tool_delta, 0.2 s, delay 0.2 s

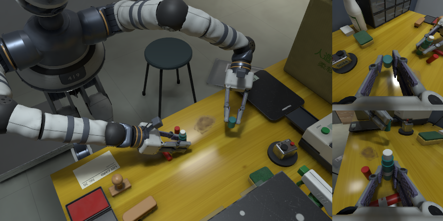R 29 730 493, 83 51 22, 25 0 -97, 23. L 190 674 544, -19 56 -80, -97 1 24, 23. Camera 1516, -2 76 65, 100 3 0

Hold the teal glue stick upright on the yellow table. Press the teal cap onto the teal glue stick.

R500500500500500500477 L558570509482500511477
